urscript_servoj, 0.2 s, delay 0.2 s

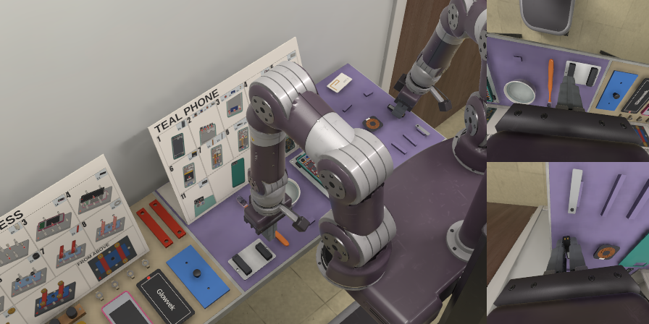R joints 32 17 85 61 53 13 -99, 378 -337 15, 24 6 -97, -28 96 -1, 13. L joints 3 9 55 114 -7 1 4, 286 200 93, 1 0 -100, 1 100 0, 0. Torso joints 791. Base. Camera -296 679 1401, 48 -35 -81, -63 -77 -4
servoj([0.5499, 0.2882, 1.4819, 1.0599, 0.9201, 0.2237, -1.7259]) # right
rq_move(221) # right
servoj([0.0495, 0.1619, 0.9636, 1.9955, -0.1306, 0.0143, 0.0727]) # left
rq_move(255) # left
set_torso([0.791])
set_base([0.000, 0.000, 0.0000])

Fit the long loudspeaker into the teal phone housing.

servoj([0.5175, 0.2677, 1.4341, 1.1230, 0.9156, 0.2082, -1.6647]) # right
rq_move(228) # right
servoj([0.0507, 0.1612, 0.9641, 1.9959, -0.1312, 0.0139, 0.0721]) # left
set_base([0.000, 0.000, 0.0001])
